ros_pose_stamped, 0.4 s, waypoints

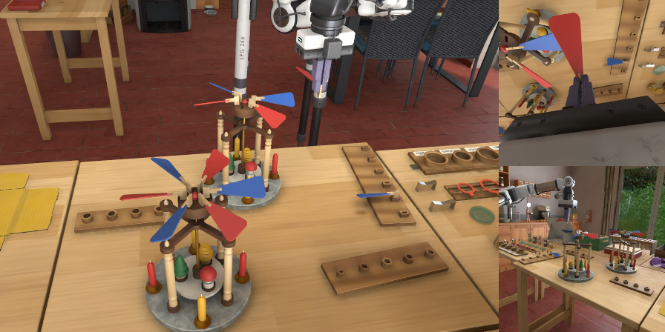R 758 25 314, 0 2 -100, -33 94 2, 3. Base. Camera 1594 -136 703, -80 2 -59, -1 100 5
pose: {position: {x: 0.7578, y: 0.0252, z: 0.3142}, orientation: {x: -0.166, y: 0.986, z: 0.012, w: 0.002}}
gripper: {position: 0.0032}
base: {forward: 0.0000, left: 0.0000, turn_left: 0.000}

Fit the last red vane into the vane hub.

pose: {position: {x: 0.7270, y: -0.0639, z: 0.3439}, orientation: {x: 0.026, y: 1.000, z: 0.005, w: -0.002}}
gripper: {position: 0.0002}
base: {forward: 0.0001, left: 0.0000, turn_left: 0.000}
